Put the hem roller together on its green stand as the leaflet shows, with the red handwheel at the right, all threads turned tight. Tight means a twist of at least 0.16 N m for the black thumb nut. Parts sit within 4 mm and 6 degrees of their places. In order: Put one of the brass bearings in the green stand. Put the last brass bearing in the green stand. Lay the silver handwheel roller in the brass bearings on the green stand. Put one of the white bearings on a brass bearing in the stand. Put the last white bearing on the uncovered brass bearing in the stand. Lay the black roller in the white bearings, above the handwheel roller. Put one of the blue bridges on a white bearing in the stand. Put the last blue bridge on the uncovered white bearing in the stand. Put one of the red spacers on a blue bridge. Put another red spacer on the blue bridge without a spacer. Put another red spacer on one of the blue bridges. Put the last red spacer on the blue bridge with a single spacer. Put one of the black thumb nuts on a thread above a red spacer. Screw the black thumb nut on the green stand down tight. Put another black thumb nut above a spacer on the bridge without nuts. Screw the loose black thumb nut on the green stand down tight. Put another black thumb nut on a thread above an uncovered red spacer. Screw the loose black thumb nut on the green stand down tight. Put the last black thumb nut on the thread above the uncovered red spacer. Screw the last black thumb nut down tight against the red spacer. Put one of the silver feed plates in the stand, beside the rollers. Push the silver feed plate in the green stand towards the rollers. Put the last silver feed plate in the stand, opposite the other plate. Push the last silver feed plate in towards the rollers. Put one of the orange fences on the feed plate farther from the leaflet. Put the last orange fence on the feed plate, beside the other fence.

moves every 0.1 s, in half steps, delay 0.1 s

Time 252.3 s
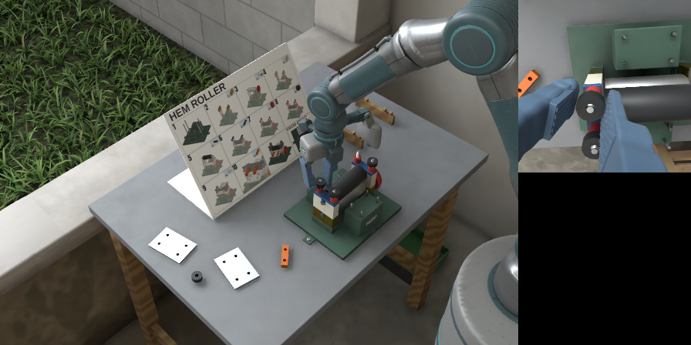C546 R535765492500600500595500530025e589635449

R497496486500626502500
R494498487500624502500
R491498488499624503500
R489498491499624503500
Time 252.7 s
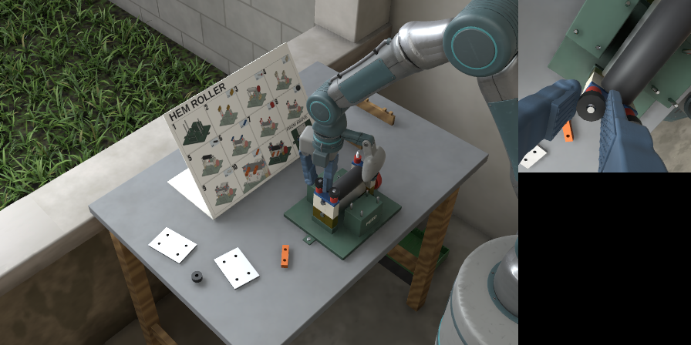C546 R534765490500600501583500445024e589635448

R487498493500624503500
R486496496501624503500
R487496500501626503500
R488496503500626502500
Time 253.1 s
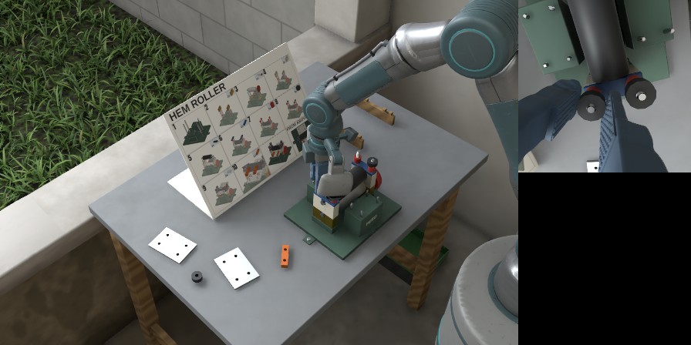C546 R532765488500600500509500400024e587635447

R490496503500624502500
R491496505501622502500
R494496509501622502500
R495496509501616501512
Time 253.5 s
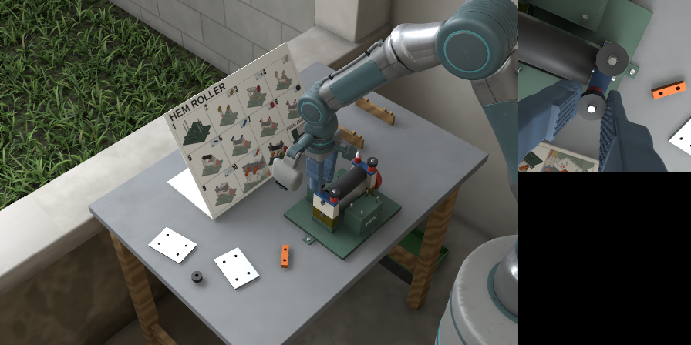C546 R530765489500600500428500431023e586636448

R494496506502574501500
R496496501502520501500
R496494491502454502500
R504494484502404500500
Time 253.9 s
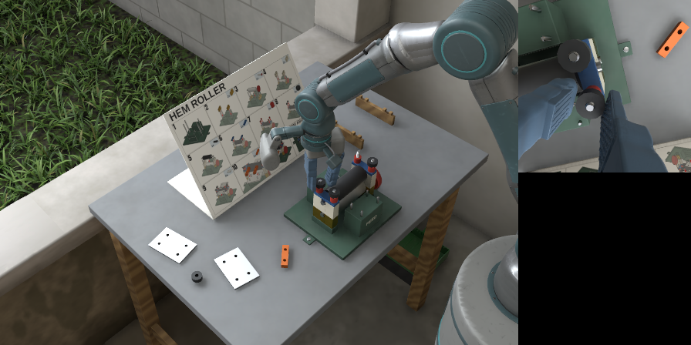C546 R528765491500600500402500478035e585637449

R510490484500380500500
R514486488500376500500
R518484493500376500500
R520486494500376500500
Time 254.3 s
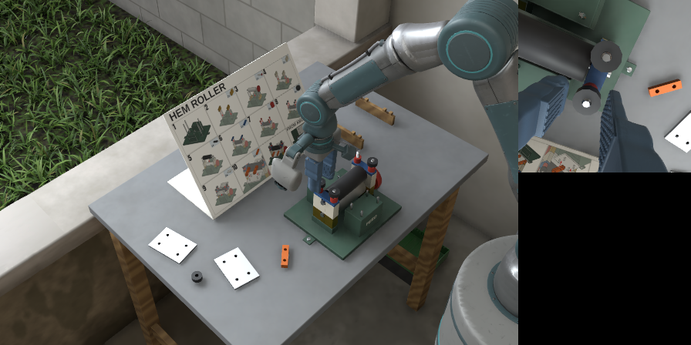C546 R529763488499600501446500416035e587635446

R518490498499376498500
R518496502500378498500
R518498506500378498500
R518498508501376498500
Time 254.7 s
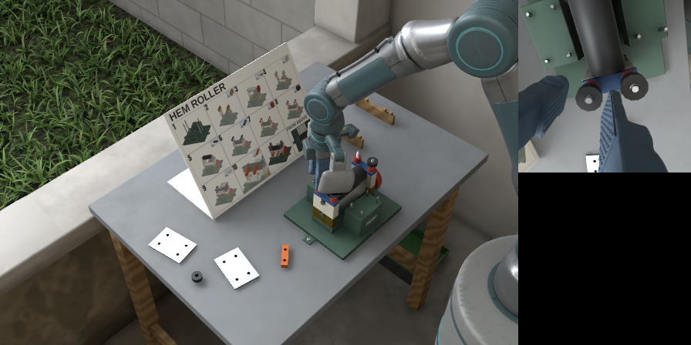C546 R533762487499600500532501405035e590633445

R514496511500376500500
R512498514500378500500
R507502517502378499500
R504506516502376499500
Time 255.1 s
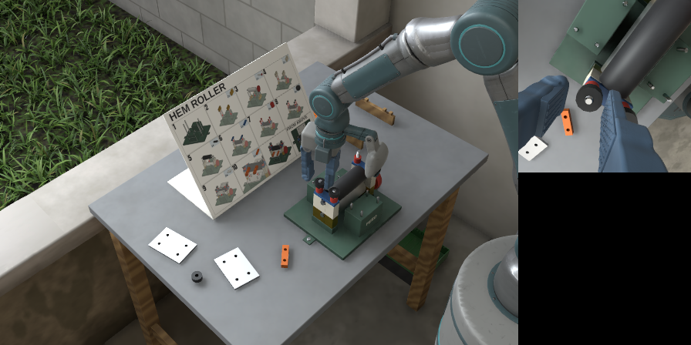C546 R535762490499600500594501465035e591633447

R500512516500376500500
R497514514500386500500
R497510510502426501500
hold
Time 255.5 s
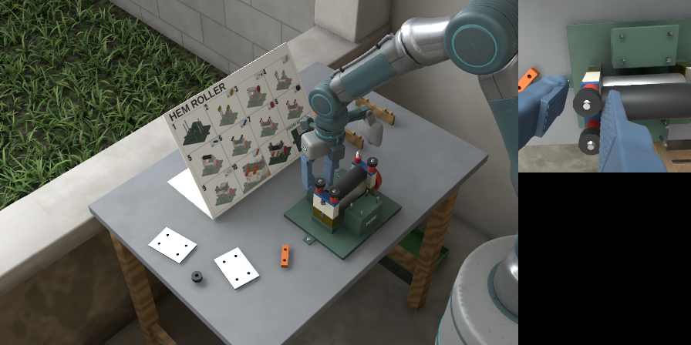C546 R535764493500600500587501549035e589635449

hold
R502498497500502500500
R501498498
hold
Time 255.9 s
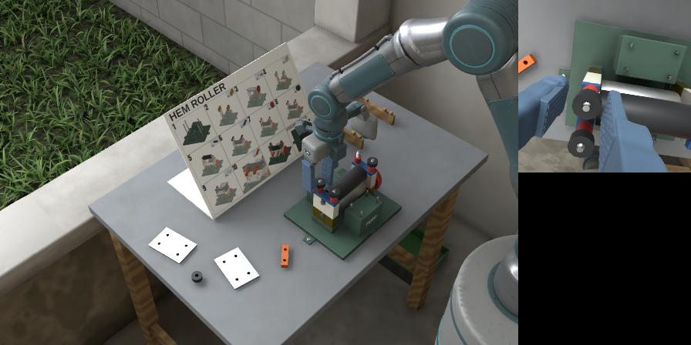C546 R535765494499600500580500560035e589635450

R503498500500500500465
R500498497
R496498495500508500500
R499498492500550500500
